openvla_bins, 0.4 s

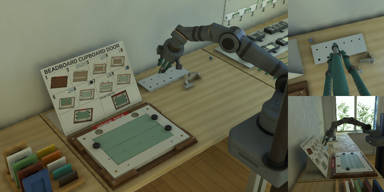R 92 -144 1998, -24 42 87, 42 -76 49, 35. Base. Camera 1906, 0 -82 -58

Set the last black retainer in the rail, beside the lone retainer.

105 166 64 113 92 92 62 128 128 128
